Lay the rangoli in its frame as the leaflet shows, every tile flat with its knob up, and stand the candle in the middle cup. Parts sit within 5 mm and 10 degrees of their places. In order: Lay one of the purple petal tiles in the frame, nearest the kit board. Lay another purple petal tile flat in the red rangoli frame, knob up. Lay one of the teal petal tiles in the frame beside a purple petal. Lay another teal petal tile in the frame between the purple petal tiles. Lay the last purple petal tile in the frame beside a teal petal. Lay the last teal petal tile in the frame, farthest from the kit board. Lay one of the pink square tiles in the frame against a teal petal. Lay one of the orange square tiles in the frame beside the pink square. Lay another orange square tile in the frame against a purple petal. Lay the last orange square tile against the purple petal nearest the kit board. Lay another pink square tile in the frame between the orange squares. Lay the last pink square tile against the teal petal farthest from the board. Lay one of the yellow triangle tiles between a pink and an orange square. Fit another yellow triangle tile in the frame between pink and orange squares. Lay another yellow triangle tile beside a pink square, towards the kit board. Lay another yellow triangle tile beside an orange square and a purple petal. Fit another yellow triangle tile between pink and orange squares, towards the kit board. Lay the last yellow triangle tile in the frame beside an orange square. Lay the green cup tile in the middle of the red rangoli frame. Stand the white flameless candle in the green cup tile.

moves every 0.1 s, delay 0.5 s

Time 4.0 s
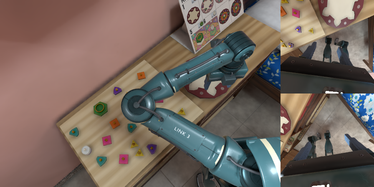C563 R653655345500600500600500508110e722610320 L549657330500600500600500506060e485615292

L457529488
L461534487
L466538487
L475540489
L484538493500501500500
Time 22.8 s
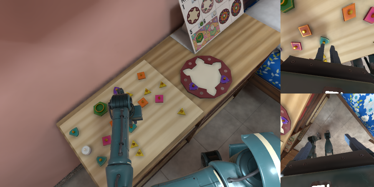C563 R653655345500600500600500508110e722611320 L469695309501600500600499506020e479624236

hold
L501505500
L501511500
L501516500
L501518500
L500515500
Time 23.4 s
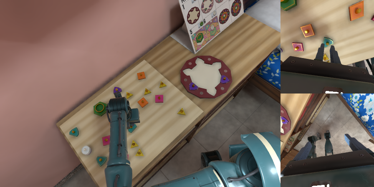C563 R653655345500600500600499508110e722611320 L468697309500600500600500506020e479624236

L499510499
L500505500
hold
L500500500
hold
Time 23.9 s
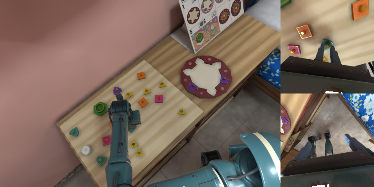C563 R653655345500600500600499508110e722611320 L468705309500600500600500506020e479624238

L500500500500500500488
L500500500
hold
hold
L500499500
L500494500500500500497
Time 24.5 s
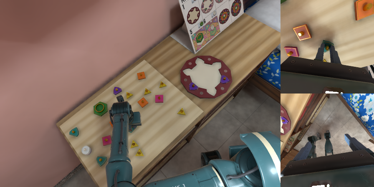C563 R653655345500600500600499508110e722611320 L468706309500600500600500506020e479624239

L501488501500499500497
L505478505500499500497e500503497
L511471511500498500504e501503501
L520473521499496500500e497502512
L528479531499495500500
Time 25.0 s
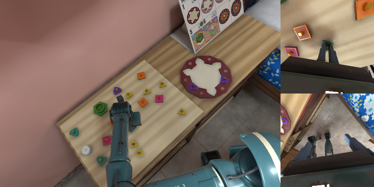C563 R653655345500600500600499508110e722611320 L468705309500600500600500506011e479624238

L533487537500495499500
L535494538500495499500
L535498537500495500500
L535500538500495500500
L534500538500495500500
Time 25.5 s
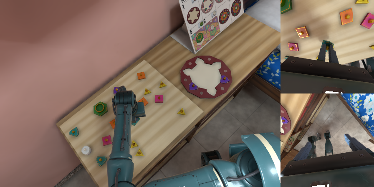C563 R653655345500600500600499508110e722611320 L477692318499600500599501512011e478625243

L535500538500495500500
L535500538501494499500e506498545
L534499538501494499500e509496545
L534499538500495500500
L535500538500495500500
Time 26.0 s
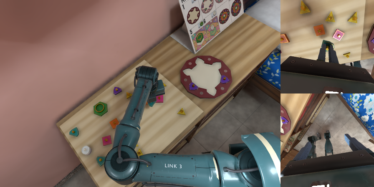C563 R653655345501600500600499508110e722611320 L497691338500600499598501522011e477625266

L534500537500495500500
L534501537500495500500
L534504537501495500500
L534508536501495500500
L529514531501495500500
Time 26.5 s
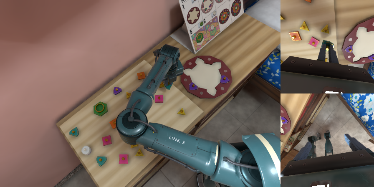C563 R653655345501600500600499508110e722611320 L517691358500600500595500532011e484625291

L522518525500495500500e524507525
L512518515500496500500e515505514
L505516507501497500500
L501510502
L500504500
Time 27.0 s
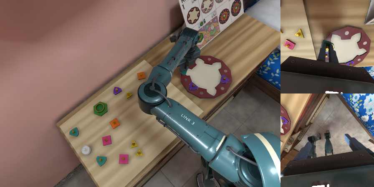C563 R653655345501600500600499508110e722611320 L537694377500600500591500541011e499628312

hold
hold
hold
L500502498
L500504497
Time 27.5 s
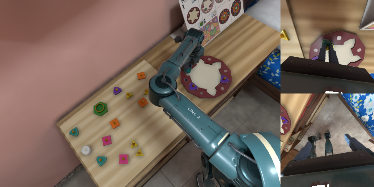C563 R653655345500600500600499508110e722611320 L540701381500600500589500545011e504630316

L500506498
L500507499
L500508500
L501508500
L501506500
L500505500
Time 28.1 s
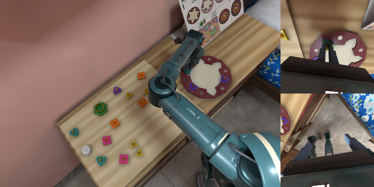C563 R653655345500600500600499508110e722611320 L540703380500600500589500545011e504631316

hold
hold
L499501500500499500510
L499501500500499500509
hold
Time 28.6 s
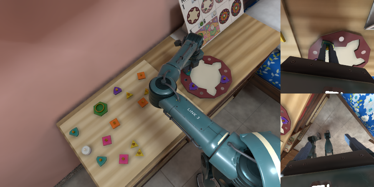C563 R653655345500600500600500508110e722611320 L540707380500600500589500545011e504633316

hold
L500498500
L501493500
L500486500
L496475495500501500500
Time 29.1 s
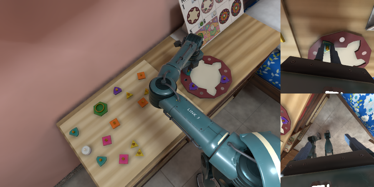C563 R653655345500600500600499508110e722611320 L540707380500600500589500546020e504633316

L490468488
L478473476500501500500e477484477
L469483466
L464492460499501500500
L463498459499502500500
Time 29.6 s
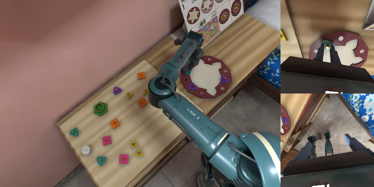C563 R653655345500600500600500508110e722611320 L539701379500600500589500546020e502630315

L463500460500502500500
L463500460
L463500459499501500500
L463501459499502500500
L463501460500502500500
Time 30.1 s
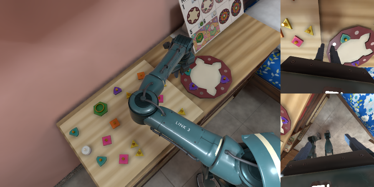C563 R653655345500600500600500508110e722611320 L522692362500600500590500544020e487626296

L462500460
L463500460500501500500
L463501459499502500500
L463501460
L463500460500501500500e505500459
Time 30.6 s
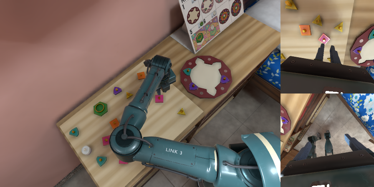C563 R653655345500600500600500508110e722611320 L501692340500600500591500541020e477625269

Re501502500 L463500460500501500500e509503460
L464500460500501500500
L463500460500502501500
L463501459
L463500459500501500500
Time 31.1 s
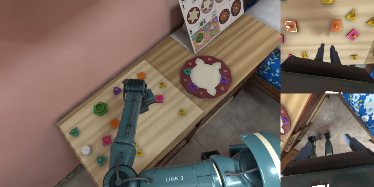C563 R653655345500600500600500508110e722611320 L479692319500600500592500539020e477624244

L463500460500502500500
L463500460e508501483
L464500461500501501500e507503487
L466502462500501501500e504502490
Re501500500 L470505467e503502495
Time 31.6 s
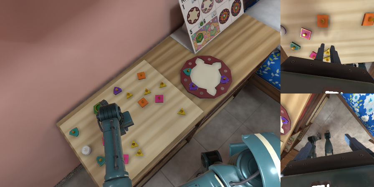C563 R653655345500600500600500508110e722611320 L458692297500600500593499536020e483624227

L479510478500501500500
L489512488
L495509495499501501500
L499505499
hold
